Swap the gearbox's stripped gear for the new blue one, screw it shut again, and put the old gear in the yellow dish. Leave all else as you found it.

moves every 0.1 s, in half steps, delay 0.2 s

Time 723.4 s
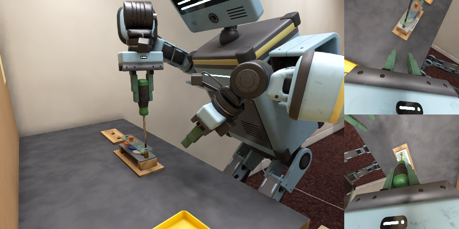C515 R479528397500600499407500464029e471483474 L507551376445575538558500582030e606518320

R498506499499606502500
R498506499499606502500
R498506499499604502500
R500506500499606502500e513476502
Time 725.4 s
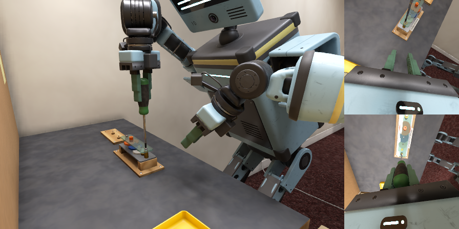C515 R478526397499600501546499589029e479468474 L507551376446575538558500582030e606518320

R498500499500396500500
R500500500500396500500e489514502
R502500501500396500500
R500498500500396500500
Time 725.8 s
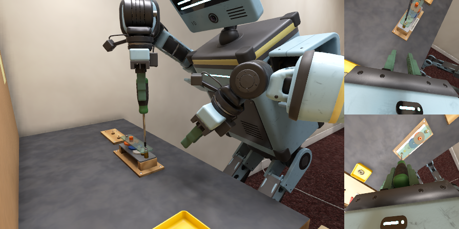C515 R478526397499600500471499596029e476473474 L507551376446575538558500582030e606518320

R500500500500396500500
R500500500500396500500
R500500500500396500500
R500500500500396500500
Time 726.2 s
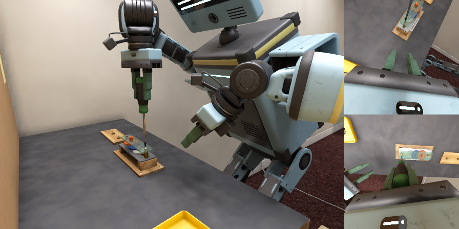C515 R478526397499600499411499546029e473477474 L507551376446575538558500582030e606518320

R500500500500396500500
R504500498502396501500
R504500498502396501500e498512496
R498502499501394498500
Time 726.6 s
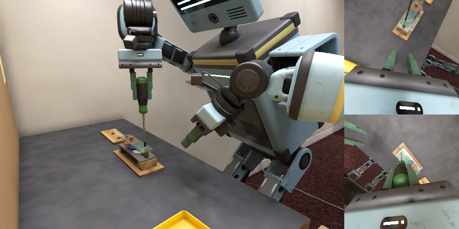C515 R478526397499600499402499478029e471481474 L507551376446575538558500582030e606518320

R498500499501396498500
R502500501500396500500
R502500501500396500500
R501500503500396500500
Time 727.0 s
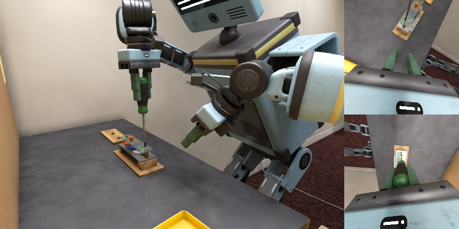C515 R479526397501600499457500410029e470485473 L507551376446575538558500582030e606517320

R501500503500396500500
R500500500500396500500
R500500500500394500500e502502494
R500500500500396500500
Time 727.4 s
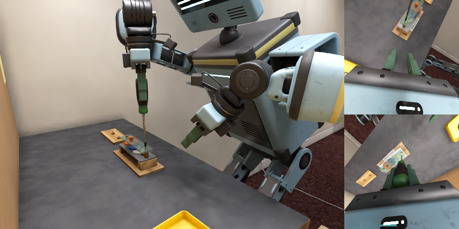C515 R479526397501600500524499403029e469488472 L507551376446575538558500582030e606517320

R499498502500404500500
R503500499502440501500
R501500498502480501500
R500500500500496500500
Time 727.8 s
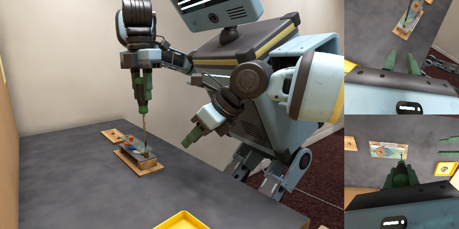C515 R479526397501600501584500446029e469489471 L507551376446575538558500582030e606518320

hold
hold
R497508501
R497516501500508500500
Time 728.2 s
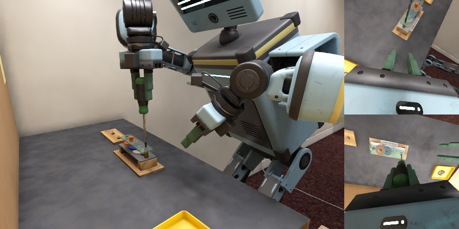C515 R479526397501600501585500448029e469489471 L507551376446575538558500582030e606518320

R499512502500544500500
R500508500500584500500
R500508500500602500500
R500508500500604500500
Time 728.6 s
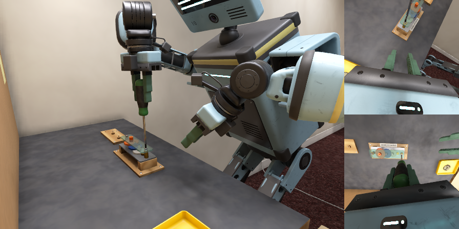C515 R478528397501600500564499423029e469490472 L507551376445575538558500582030e606518320

R500508500500606500500
R498506499500606500500
R498506499500606500500e503484502
R498506499500606500500
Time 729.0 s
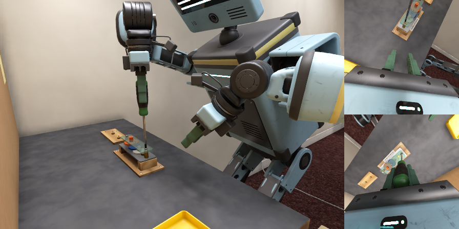C515 R479528397501600499490499401029e469488473 L507551376446575538558500582030e606518320

R498506499500606500500
R498506496502606501500
R498506496502606501500
R499506502499606502500e505478503
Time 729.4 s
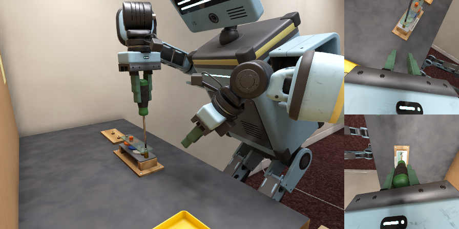C515 R478528397501600499428500431029e469485474 L507551376446575538558500582030e606518320

R497506501499604502500
R499506497501606503500
R500506500501606503500
R498506499501606503500
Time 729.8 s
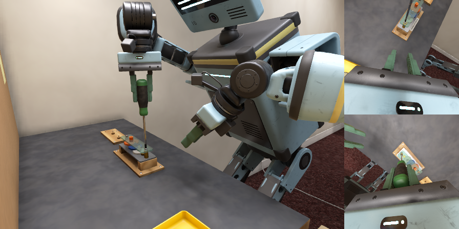C515 R478528397500600499401500513029e471480474 L507551376445575538558500582030e606517320

R496506499500606500500
R499506502499606502500e512476501
R500506500501606503500
R498506499502606501500
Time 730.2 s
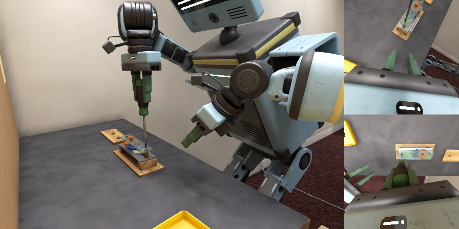C515 R478528397500600499432500574029e473478474 L507551376446575538558500582030e606517320

R498506499502604501500
R498506499502606501500
R502506501501606503500e518476498
R502506501501598503500
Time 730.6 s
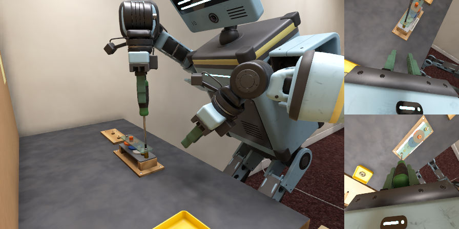C515 R478528397500600501516500599029e476472474 L507551376446575538558500582030e606517320

R498506499502562501500
hold
R497506501500504500500
hold
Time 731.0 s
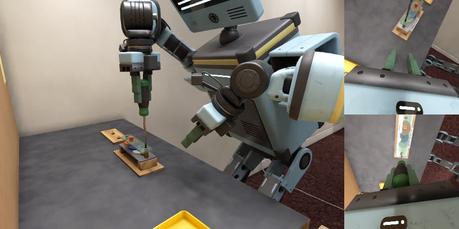C515 R478528397500600501559499581029e479469473 L507551376446575538558500582030e606518320

R499506502
R499504502
R500496500
R500490500502492501500
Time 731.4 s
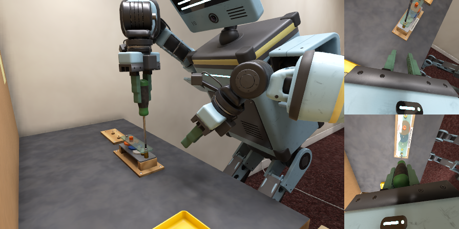C515 R478528397500600500559500581029e478469474 L507551376445574538558500582030e606518320

R502488501501456503500
R500494500500418500500
R500500500500400500500
R498502499500396500500
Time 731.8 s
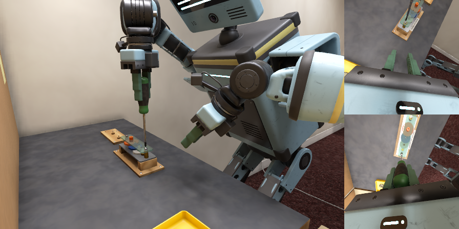C515 R478526398499600501539500592029e478469474 L507551376446575538558500582030e606518320

R498500499500396500500e489516498
R500498500500396500500
R501500498500396500500
R500500500500396500500
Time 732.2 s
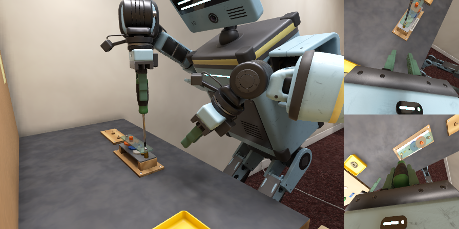C515 R478526397499600500453500588029e474475474 L507551376445575538558500582030e606517320

R500500500500396500500
R500500500500396500500
R500500500500394500500
R500500500500396500500
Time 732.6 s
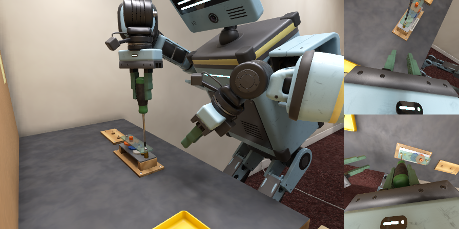C515 R478526397499600499407500537029e472478474 L507551376446575538558500582030e606517320

R500500500500396500500e496510499
R500500500500396500500
R500500500500396500500
R503500499502396501500
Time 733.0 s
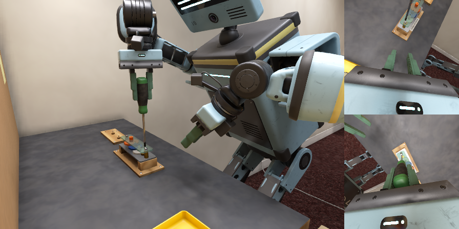C515 R478526397500600499413499450029e470483474 L507551376445575538558500582030e606517320

R503500499502394501500
R502500501500396500500
R502500501500396500500
R498500499501394498500
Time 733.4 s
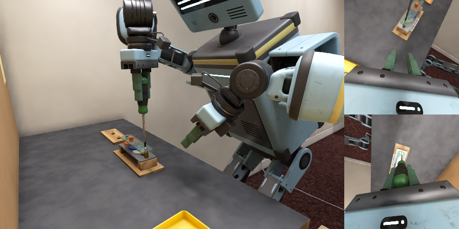C515 R478526397500600499475499403029e469486473 L507551376446575538558500582030e606517320

R498500499501396498500
R501502503500398500500
R502500501499396502500
R500498500500402500500
